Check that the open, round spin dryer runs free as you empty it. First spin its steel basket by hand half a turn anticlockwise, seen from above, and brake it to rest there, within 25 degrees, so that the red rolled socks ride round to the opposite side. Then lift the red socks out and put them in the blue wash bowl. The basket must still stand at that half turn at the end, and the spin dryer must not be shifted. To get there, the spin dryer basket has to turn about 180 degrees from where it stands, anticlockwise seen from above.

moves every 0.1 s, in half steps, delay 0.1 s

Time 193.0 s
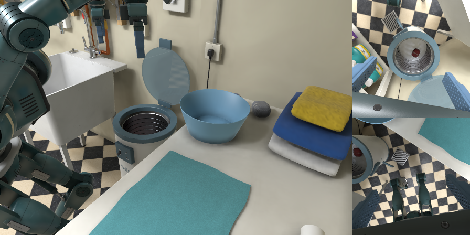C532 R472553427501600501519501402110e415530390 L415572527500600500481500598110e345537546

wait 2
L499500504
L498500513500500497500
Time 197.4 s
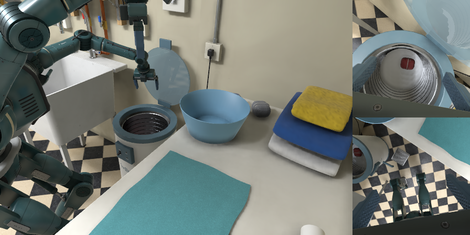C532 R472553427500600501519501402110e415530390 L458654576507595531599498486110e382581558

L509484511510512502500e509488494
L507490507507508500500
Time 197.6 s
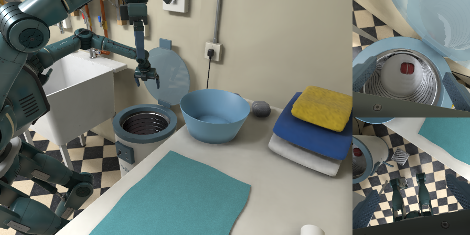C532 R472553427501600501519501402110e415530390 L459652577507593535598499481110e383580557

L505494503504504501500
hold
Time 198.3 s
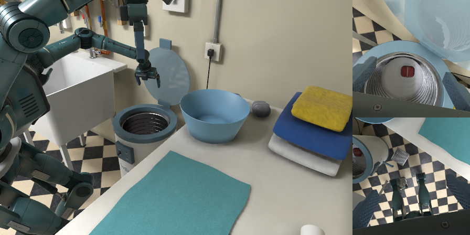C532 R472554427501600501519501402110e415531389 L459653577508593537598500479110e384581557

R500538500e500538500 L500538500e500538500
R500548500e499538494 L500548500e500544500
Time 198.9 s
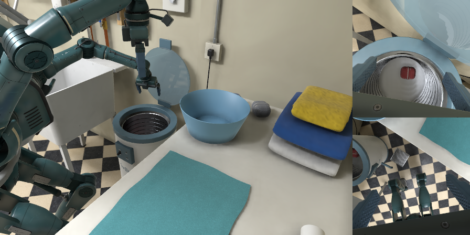C532 R472569427501600501519501402110e415544388 L459668577508593537598500479110e384595557

R500540500e500540500 L500540500e500540500
R500540500e500540500 L500540500e500540500
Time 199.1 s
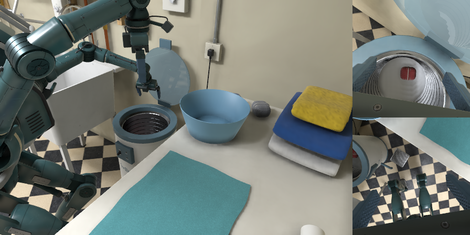C532 R472574427500600501519501402110e415548388 L459672577508593537598500479110e384599557

R500538500e500540500 L500538500e500540500
R500536500e500540503 L500536500e500538500
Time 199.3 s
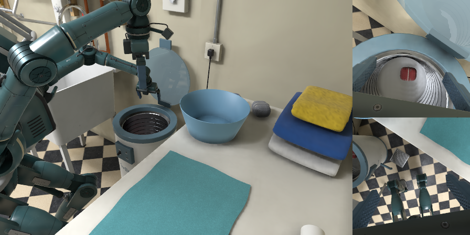C532 R472578427501600501519501402110e415553388 L459677577508593537598500479110e384603557

R500540500e500540500 L500540500e500540500
R500540500e500540500 L500540500e500540500
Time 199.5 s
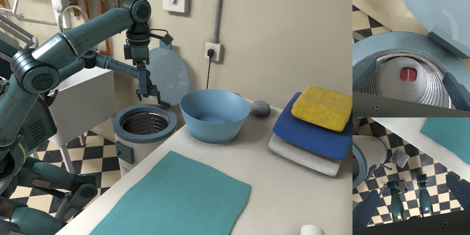C532 R472582427501600501519501402110e415557388 L459681577508593537598500479110e384608557

R500538500e500540500 L500538500e500538500
R500532500e501542506 L500532500e497536500
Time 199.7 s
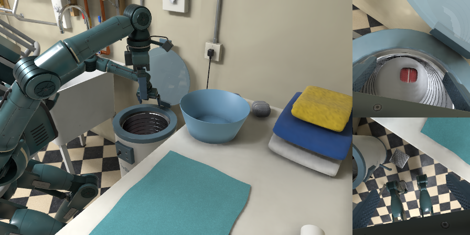C532 R472587427501600501519501402110e415562388 L459685578508593537598500479110e384612557

R500522500e503538509 L500522500e497528500
Re501520506 L500508500e497514500
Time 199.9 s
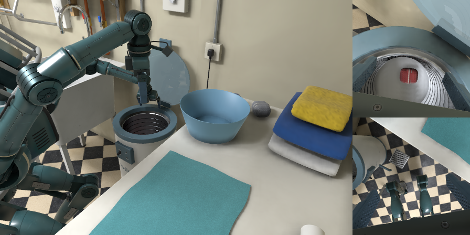C532 R472589427500600501519501402110e415566389 L459688578508593537598500479110e384616557

hold
hold
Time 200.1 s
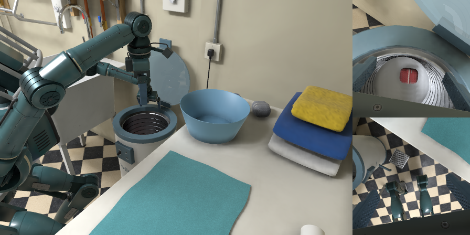C532 R472589427501600501519501402110e415567390 L459688577508593537598500479110e383616557

hold
hold
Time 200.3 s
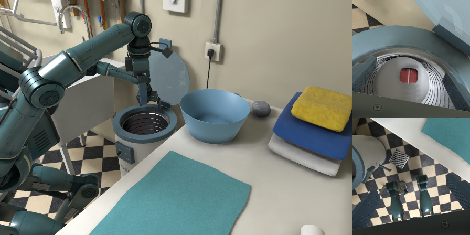C532 R472589427500600501519501402110e415567390 L459688577508593537598500479110e384616557

L502508501500500500460
L504516505500500500460
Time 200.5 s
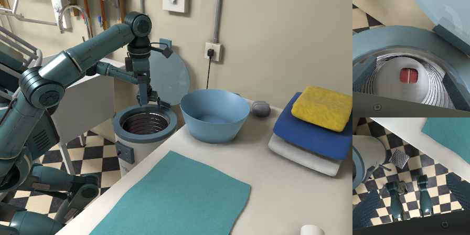C532 R472589427501600501519501402110e415567390 L459689578508593537598500479106e384616557

L506526509500500500460e504526501
L506534512500500500460
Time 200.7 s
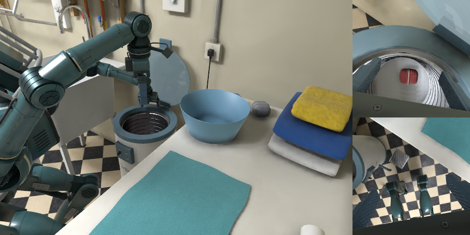C532 R472589427500600501519501402110e415567390 L460691578508593537598500479088e385619557

L504540515500500500462
L508538513
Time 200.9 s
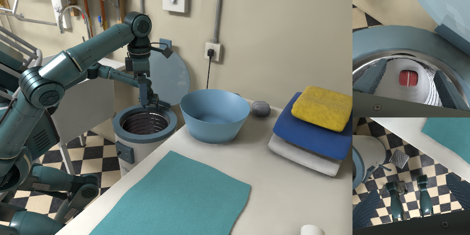C532 R472589427500600501519501402110e415566390 L461696580508593537598500479070e386621557

L505536513
L503532509
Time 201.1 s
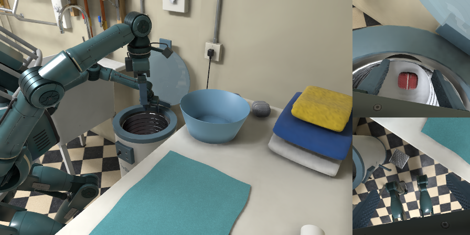C532 R472589427501600501519501402110e415566390 L461700582507593537598500479068e387624556

L503522507
L501512506
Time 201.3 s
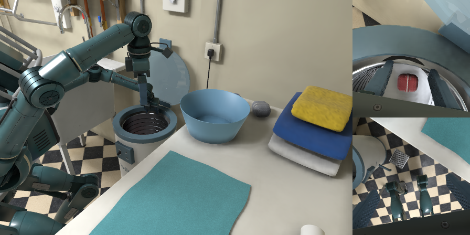C532 R472589427501600501519501402110e415566390 L462702583508593537598500479050e388625556

L500506503
hold
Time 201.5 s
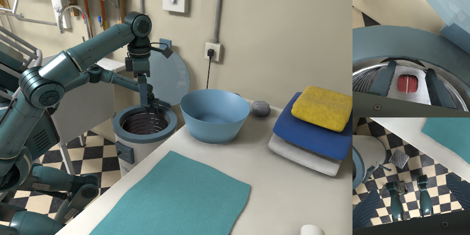C532 R472589427501600501519501402110e415566390 L462703583508593537598500479050e388626555

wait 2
L499502502
L500506503
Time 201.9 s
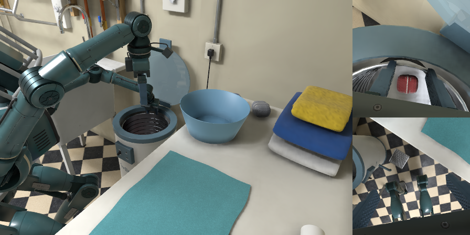C532 R472589427500600501519501402110e415566390 L462703583508593537598500479050e388626555

L499510504
L502510504
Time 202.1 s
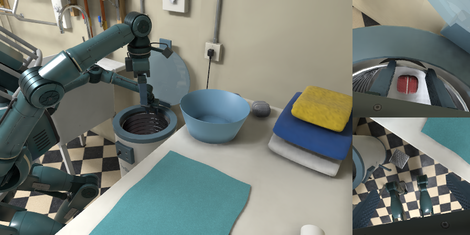C532 R472589427500600501519501402110e415566390 L462704583508593537598500479050e388626555

L497512505500496500500
L490512508502492501500
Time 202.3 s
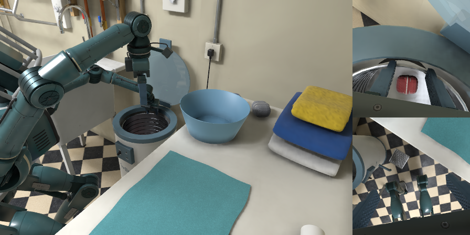C532 R472589426501600501519501402110e415566390 L462704583509593536598499479050e388626555

L482512509500486503500
L474510509500478503500
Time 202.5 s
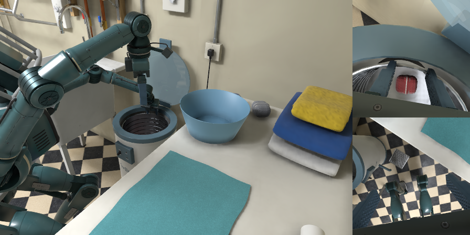C532 R472589426501600501519501402110e415566390 L461704583508593537598499482050e388626556

L466510510500472503500
L460510509500468503500
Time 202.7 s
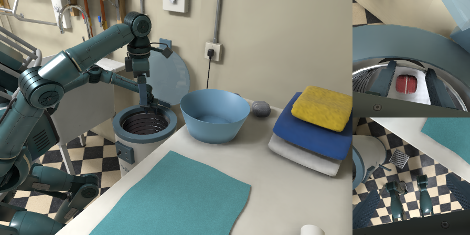C532 R472589427501600501519501402110e415566390 L458704584504593537600499491050e387626556

L454510507500464503500
L451510505500460503500
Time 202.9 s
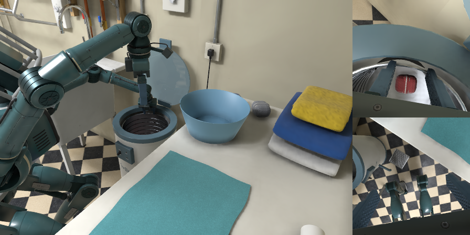C532 R472589426501600501519501402110e415566390 L455704584500593537600499503050e385626557

L450510499500460503500
L449510496502462504500
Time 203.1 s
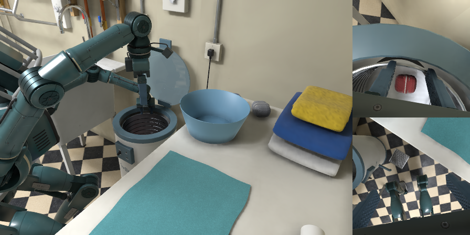C532 R472589427500600501519501402110e415566390 L450704583495593537598498518050e383626558

L451510493499462504500
L451510490499462504500
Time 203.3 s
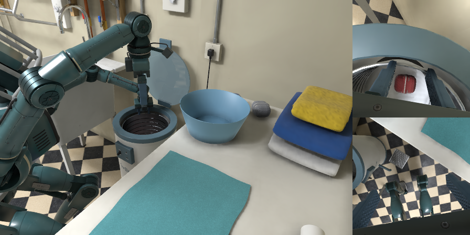C532 R472589427500600501519501402110e415566390 L446704583490593536595498532050e382626559

L451510486499462504500
L453510484499462504500
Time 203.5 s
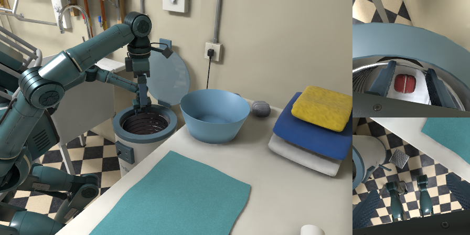C532 R472589427500600501519501402110e415566390 L441704581485593534589498545050e380626560

L456510479499462504500
L456510476498462503500
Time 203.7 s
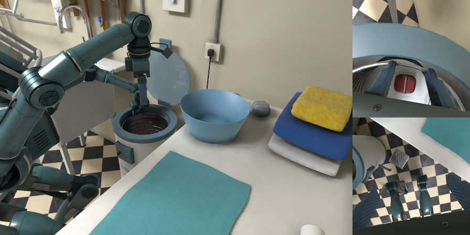C532 R472589427500600501519501402110e415566390 L437704579480593531582498557050e379626561

L458510473498464503500
L460510470498464503500
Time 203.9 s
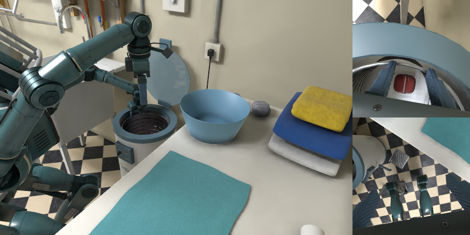C532 R472589427500600501519501402110e415566390 L433704576476593528573498568050e377626561

L462510466498462503500
L466510464498462503500
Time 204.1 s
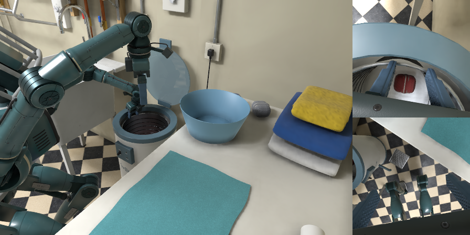C532 R472589427500600501519501402110e415566390 L430704573473593524563498578049e375626562

L470510462498464503500
L473512459498464503500
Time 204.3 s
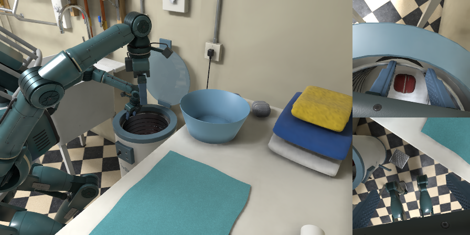C532 R472589427501600501519501402110e415566390 L427704569469593520551498586049e375626562

L476512457496464502500
L479512456496464502500
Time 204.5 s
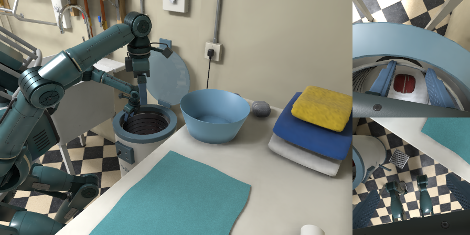C532 R472589427501600501519501402110e415566390 L425704565466593516538498592049e374627563

L483510454497464500500
L487510452497464500500
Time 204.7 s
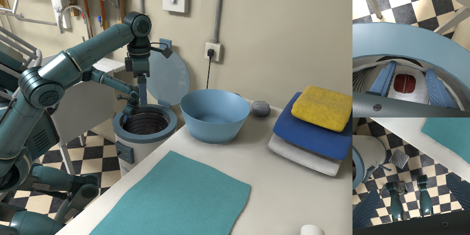C532 R472589427501600501519501402110e415566390 L423704561464593511525498597049e373627563

L492510453497464500500
L496510453497464500500
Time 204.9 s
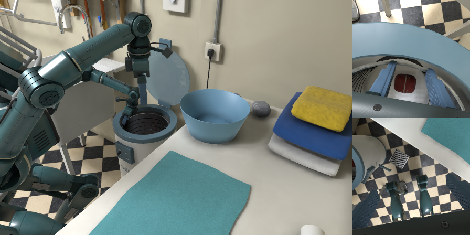C532 R472589427501600501519501402110e415566390 L422704556463593505511499599049e373627563

L499510453498464499500
L502510452498464499500
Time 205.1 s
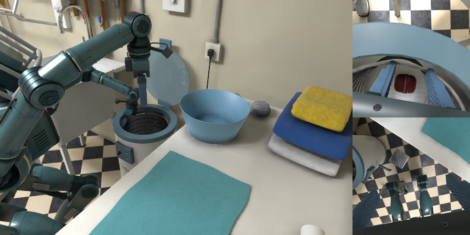C532 R472589427501600501519501402110e415566390 L422704551462593500497499600049e373628563

L505510455498462499500
L509508455498462499500
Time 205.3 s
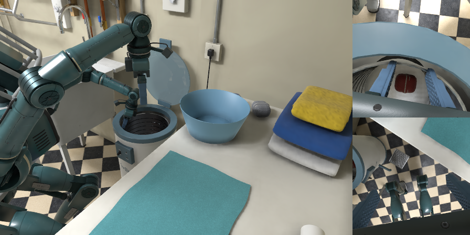C532 R472589427501600501519501402110e415566390 L422704547463593494484499599049e374628563

L512510455498464499500
L515510454498464499500
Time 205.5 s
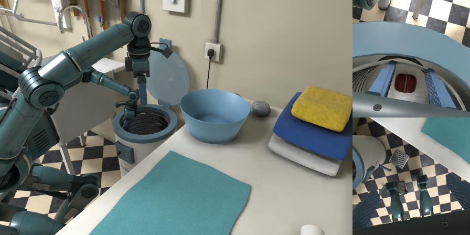C532 R472589427501600501519501402110e415566390 L423704542464593489470499595050e374629562

L518510457498464499500
L520508458500462497500
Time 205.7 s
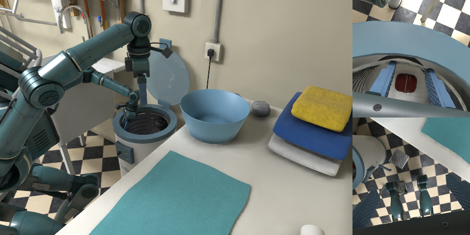C532 R472589427501600501519501402110e415566390 L425704538466593484457500590049e375629562

L523508460501462498500
L525510461500464500500
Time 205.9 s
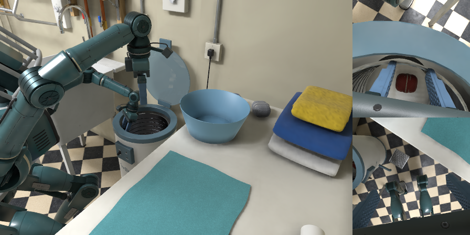C532 R472589427501600501519501402110e415566390 L427704533469593479444500583049e376630562

L528510463498464499500
L530510465500462500500
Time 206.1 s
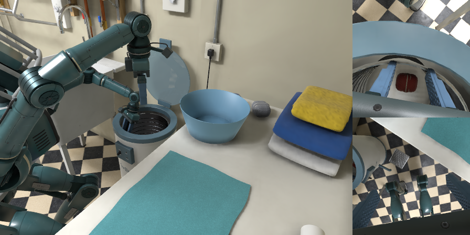C532 R472589427501600501519501402110e415566390 L430704530472593475433500575049e377630561

L532510468500462500500
L533508470500464500500
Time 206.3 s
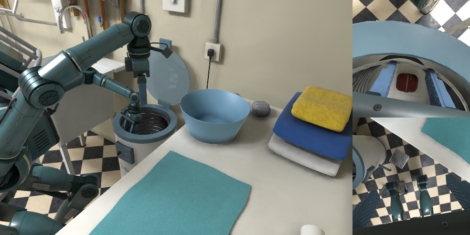C532 R472589427501600501519501402110e415566390 L433704526476593471423500564049e378631561

L536508474500464500500
L537510475501464498500
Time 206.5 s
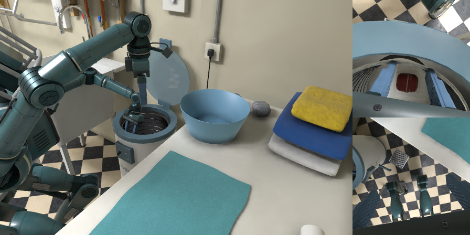C532 R472589427501600501519501402110e415566390 L437704524480593468415500553049e380631560

L539510476501464498500
L541508480500464500500
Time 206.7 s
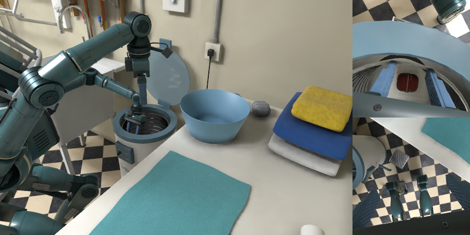C532 R472589427501600501519501402110e415566390 L441704521485593466409500540049e381632559

L539508483500466500500
L534510487500472500500
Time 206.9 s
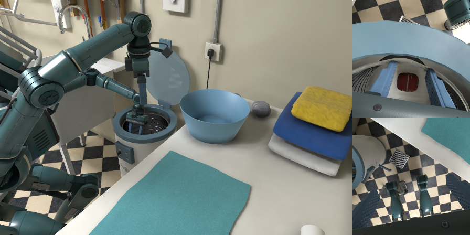C532 R472589427501600501519501402110e415566390 L446704520490593464404500527049e383632558

L527510489500478500500
L518510491499486502500
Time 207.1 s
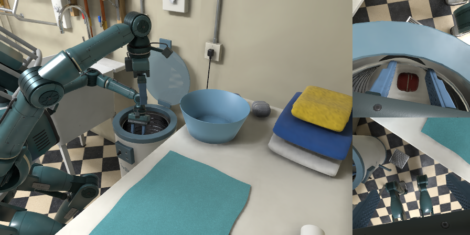C532 R472589427501600501519501402110e415566390 L449704519494593463402501517049e384632558

L509510491499492502500
hold
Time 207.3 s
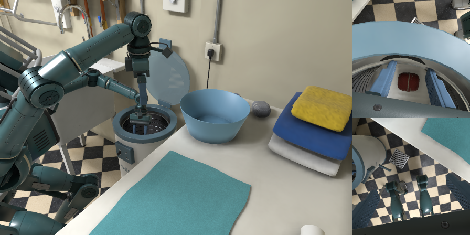C532 R472589427501600501519501402110e415566390 L451704519496593463401501512049e384632558

hold
hold
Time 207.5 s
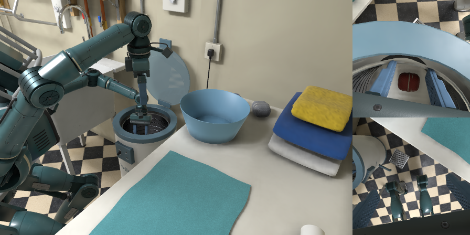C532 R472589427501600501519501402110e415566390 L451704519497593463401501511050e384632558

L498488506499506502500
L499468519500514500500
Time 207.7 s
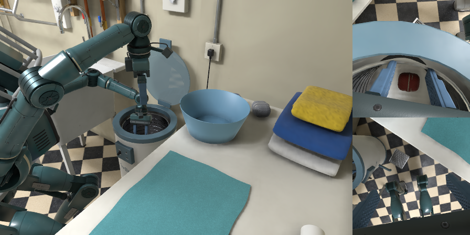C532 R472589427500600501519501402110e415567390 L451703519496593463401501513050e384632558

L501470527500524497500
L502488526498532496500
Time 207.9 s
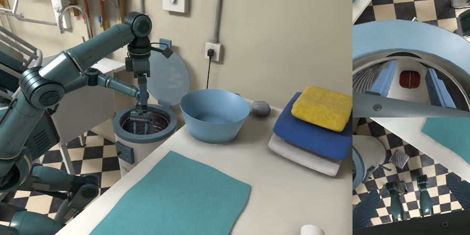C532 R472589427501600501519501402110e415567390 L451699522494593463402502521050e384631558

L503498524497536493500
L501500523499536492500
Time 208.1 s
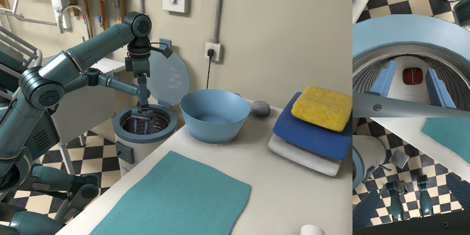C532 R472589427500600501519501402110e415567390 L452699525491593463406505534050e385632557

L502502521499536494500
L504502522499538494500
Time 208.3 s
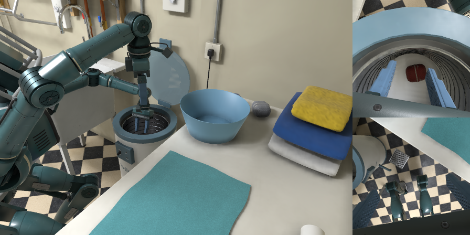C532 R472589427501600501519501402110e415566390 L452699527489593464412508547050e386632557

L501500523497538493500
L501500523499536492540e508496496
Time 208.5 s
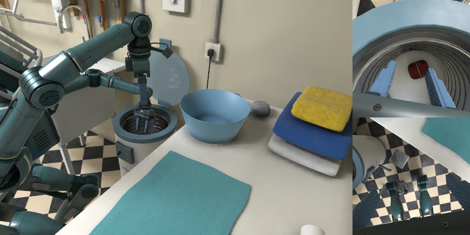C532 R472589427501600501519501402110e415566390 L452699530486593465420510560050e387633556

L504502522500536493540e513494492
L504500522499536494540
